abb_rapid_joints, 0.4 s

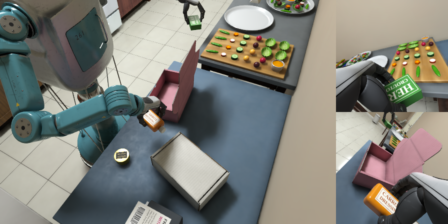R joints 42 41 -30 100 72 -78 -31, 493 -207 126, 0 0 -100, 45 89 0, 47, tips 15 15 124, 21 77 125, 4 78 125. L joints -17 64 18 119 44 -53 60, 455 437 148, 25 -27 -93, -87 -48 -10, 50, tips 15 -15 124, 21 -79 125, 4 -80 125. Torso joints 325. Base. Camera 763 -639 790, -26 57 -78, 93 36 -5
T_ROB_R: MoveAbsJ [41.7,40.5,-30.2,99.9,71.7,-77.8,-31.0], vmax, fine, tool0;
T_ROB_R: g_MoveTo 47.5;
T_ROB_R: Set_thumb [15.1,15.2,124.2];
T_ROB_R: Set_index [21.2,77.3,125.3];
T_ROB_R: Set_middle [3.8,78.2,125.2];
T_ROB_L: MoveAbsJ [-17.1,64.1,18.4,119.0,43.9,-52.9,59.9], vmax, fine, tool0;
T_ROB_L: g_MoveTo 50.0;
T_ROB_L: Set_thumb [15.3,-14.5,124.5];
T_ROB_L: Set_index [21.0,-79.3,125.2];
T_ROB_L: Set_middle [3.8,-79.7,124.9];
Set_torso [324.9];
Set_base [0.0,0.0,0.0];

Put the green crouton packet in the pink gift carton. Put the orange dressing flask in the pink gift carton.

T_ROB_R: MoveAbsJ [47.2,28.6,-39.6,98.0,69.2,-80.6,-34.2], vmax, fine, tool0;
T_ROB_R: g_MoveTo 32.7;
T_ROB_R: Set_thumb [16.1,27.5,122.4];
T_ROB_R: Set_index [21.0,68.4,124.1];
T_ROB_R: Set_middle [3.9,74.7,124.6];
T_ROB_L: MoveAbsJ [-2.0,62.6,-0.6,125.3,37.3,-57.4,64.0], vmax, fine, tool0;
T_ROB_L: g_MoveTo 35.4;
T_ROB_L: Set_thumb [16.2,-26.6,122.7];
T_ROB_L: Set_index [20.7,-70.9,124.3];
T_ROB_L: Set_middle [3.9,-75.9,124.3];
Set_base [0.0,-0.1,0.0];
